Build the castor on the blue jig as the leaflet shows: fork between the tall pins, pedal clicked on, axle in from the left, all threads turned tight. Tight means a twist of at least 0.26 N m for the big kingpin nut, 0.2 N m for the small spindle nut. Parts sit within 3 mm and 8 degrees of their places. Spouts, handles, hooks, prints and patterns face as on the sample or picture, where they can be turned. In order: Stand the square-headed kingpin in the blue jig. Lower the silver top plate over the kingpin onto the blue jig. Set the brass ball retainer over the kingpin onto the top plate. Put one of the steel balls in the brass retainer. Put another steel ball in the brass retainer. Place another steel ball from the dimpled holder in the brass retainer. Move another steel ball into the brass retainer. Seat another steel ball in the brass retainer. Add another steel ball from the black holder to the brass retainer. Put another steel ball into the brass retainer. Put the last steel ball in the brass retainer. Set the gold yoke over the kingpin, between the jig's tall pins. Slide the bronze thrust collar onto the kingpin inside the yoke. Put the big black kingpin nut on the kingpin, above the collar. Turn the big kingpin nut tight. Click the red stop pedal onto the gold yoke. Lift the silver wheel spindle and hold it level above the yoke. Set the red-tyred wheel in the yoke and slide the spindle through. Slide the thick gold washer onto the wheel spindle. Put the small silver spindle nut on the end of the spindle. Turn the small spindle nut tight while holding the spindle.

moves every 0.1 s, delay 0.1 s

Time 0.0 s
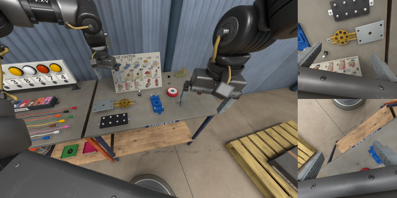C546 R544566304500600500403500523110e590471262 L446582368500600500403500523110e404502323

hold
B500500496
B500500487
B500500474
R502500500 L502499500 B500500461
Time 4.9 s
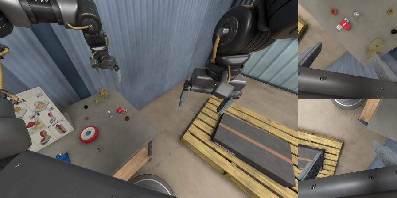C546 R544566304500600500403500523110e590471260 L445582368500600500403500523110e406502324

L498499499 B500500557
R499500500 B500500563
B500500567
B500500570
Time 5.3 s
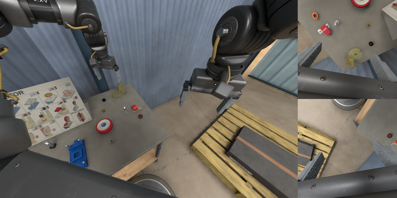C546 R543566304500600500403500523110e591471259 L445582368500600500403500523110e406502325

B500500573
L500500499 B500500577
B500500580
B500500581
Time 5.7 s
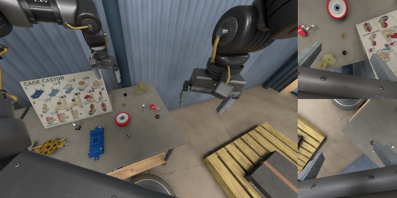C546 R543566304500600500403500523110e591471259 L445582368500600500403500523110e407502325

B500500583
B500500583
B500500583
B500500582
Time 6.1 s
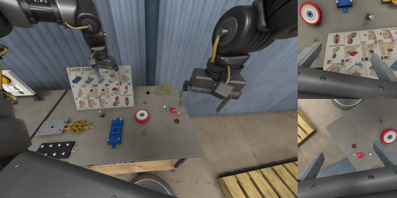C546 R543566304500600500403500523110e591471259 L445582368500600500403500523110e407502326

B500500581
B500500580
B500500577
B500500573
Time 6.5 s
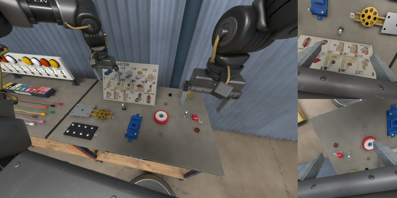C546 R543566304500600500403500523110e591471259 L445582368500600500403500523110e407502325

B500500571
B500500567
B500500563
B500500557
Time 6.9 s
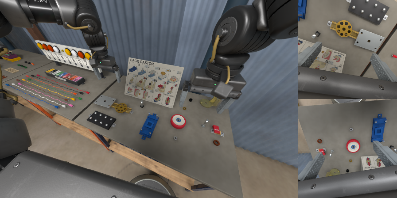C546 R543566304500600500403500523110e591471260 L445582368500600500403500523110e406502325

B500500553
B500500546
B500500540
L502499500 B500500534
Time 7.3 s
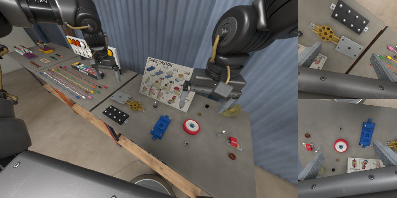C546 R543566304500600500403500523110e590471260 L445582368500600500403500523110e405502324

B500500528
R501500500 B500500521
L501500500 B500500514
R502500499 L502500500 B500500506
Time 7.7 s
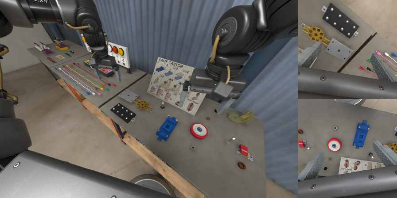C546 R544566304500600500403500523110e590471261 L445582368500600500403500523110e404502323

hold
hold
hold
hold
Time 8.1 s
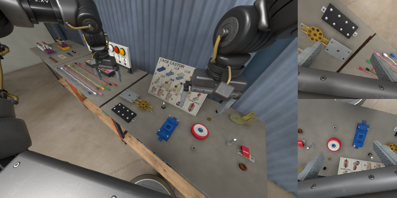C546 R544566304500600500403500523110e590471262 L446582368500600500403500523110e404502323

R500500500500501500460 L500501500500501500460
R505502501500506500460 L506503500500504500460
R511505503500512500460e512507507 L515507500500508500460
R521509506500522500460e521513511 L529514501500515500460
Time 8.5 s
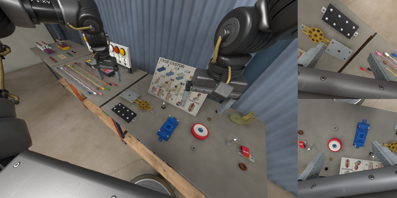C546 R545566304500600500404500529098e591471262 L448583368500600500404500527090e405502323

R529513509500531500470 L540520502500521500460
R533515511500537500500 L547524503500524500462
R534515511500539500500 L549525502500526500500
R533515510500539500500 L549525502500527500500e543509515
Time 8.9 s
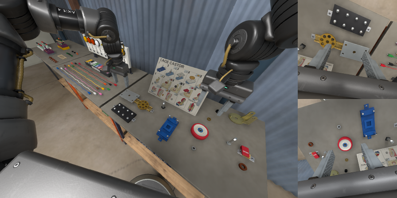C546 R556572307500600500426500567061e599477265 L463592369500600500416500554070e415505329

R533515510500539500500e528521507 L549525502500527500500e544510513
R534515510500539500500 L549525502500526499500e545512511
R534515511500539500500 L550525502500526499500
R533515510500538499500e524520504 L549525502501526500500
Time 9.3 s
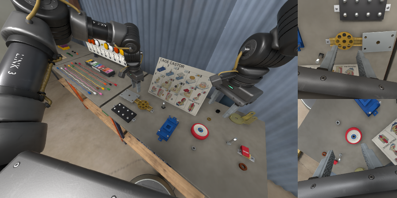C546 R570578312499600499473500596061e610484268 L484602370500600500442500581036e434509335

R532515510500538499500e525524505 L547525502501526500500e544523509
R533515510500539499500 L548525502500527499500
R534515511501539499500 L549525502500527499500
R534515510501539500500 L549525502500526500500
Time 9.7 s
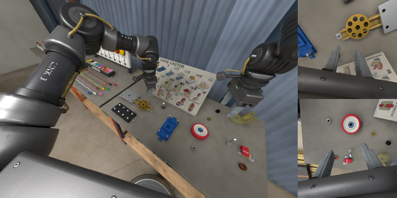C546 R584584316500600499528501596061e620493269 L504612371500600500477500597032e453518338

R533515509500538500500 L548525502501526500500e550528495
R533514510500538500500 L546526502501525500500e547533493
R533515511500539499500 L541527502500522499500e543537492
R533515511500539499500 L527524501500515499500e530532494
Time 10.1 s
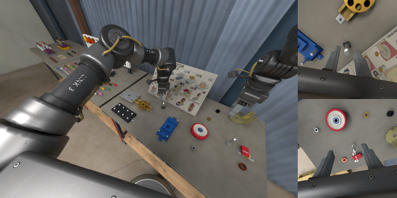C546 R597590320499600500574501567061e627500269 L523623372500600500513500599032e473529336

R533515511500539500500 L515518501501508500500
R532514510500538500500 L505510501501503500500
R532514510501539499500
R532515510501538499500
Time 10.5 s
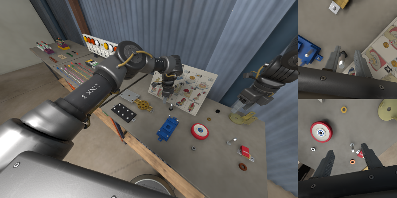C546 R611597325499600499598501518061e632507270 L529630372500600500523500597032e483539333

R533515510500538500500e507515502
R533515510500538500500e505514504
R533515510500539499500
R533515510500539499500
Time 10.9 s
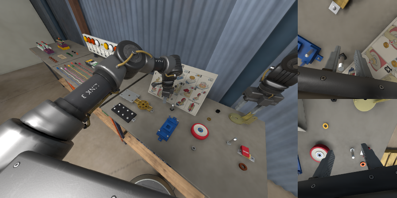C546 R625603329499600500593500463061e635514271 L529629372500600500523500597032e482539334

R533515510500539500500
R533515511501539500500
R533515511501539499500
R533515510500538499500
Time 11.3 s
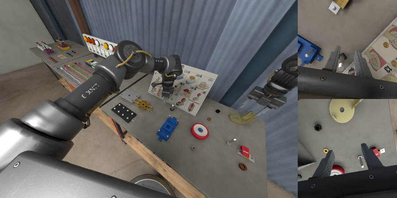C546 R639609333499600500559500419061e637522273 L529629372500600500523500597032e482539334

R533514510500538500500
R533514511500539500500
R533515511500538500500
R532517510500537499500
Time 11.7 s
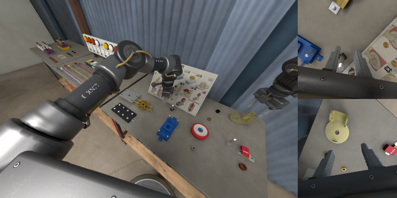C546 R652615338499600500508500400061e636530279 L529629372500600500523500597032e482539334

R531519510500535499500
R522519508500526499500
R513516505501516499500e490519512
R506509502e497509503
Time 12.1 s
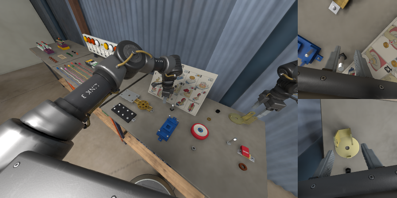C546 R663623341499600500465499406061e630542289 L529630372500600500523500597032e482539333

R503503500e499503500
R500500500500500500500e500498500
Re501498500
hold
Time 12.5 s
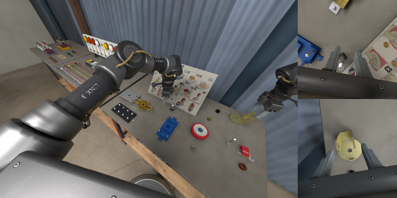C546 R664625341500600500462500408061e629544290 L529629372500600500523500597032e482539334

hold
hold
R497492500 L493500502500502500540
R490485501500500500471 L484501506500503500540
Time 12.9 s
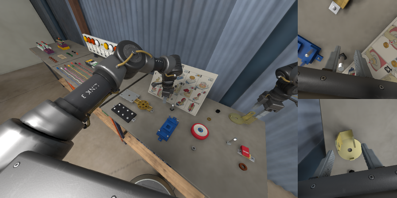C546 R664625341500600500462500408061e629544290 L529629372500600500524500597032e482539334

R473483506500499500500 L469503513500505500540
R456485509500498500500 L457504518500506499540
R445489511500498500500 L449504521500507499540e459500516
R442493512500498500500 L447504522500508500534e459502514
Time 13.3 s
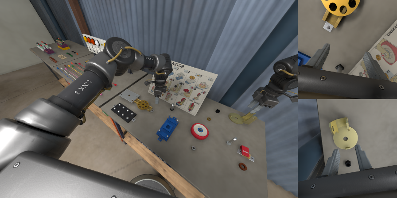C546 R652618344500600500463500407031e630538287 L515631377500600500531500595083e473538338

R442497512500498500500e491487506 L448505522500508500500e461506512
R443498512500498500500e486488510 L449505522500508500500e463506510
R442497512500498501500 L448506521500508500500e463509508
R441497512500498501500 L448505521500508500500e466509506
